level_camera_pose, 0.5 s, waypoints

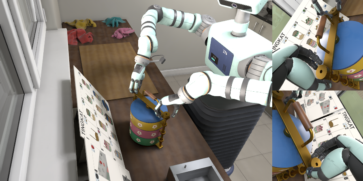R 35 584 740, 0 100 0, -49 0 -87, 20, tips 13 22 104, 19 52 105, 3 56 105. L 149 584 591, 0 100 0, 99 0 -12, 37, tips 13 -14 105, 19 -64 106, 3 -63 106. Base. Camera 796, 3 62 78, 100 -5 0
R509646435500600500451500413020t500500500i500500500m500500500 L537646398500600500599500488037t500500500i500500500m500500500 B500500500

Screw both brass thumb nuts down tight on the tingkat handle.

R508646435500600500450500413004t505522493i498488496m501489496 L538646398500600500599500487023t499493500i498507500m500506500
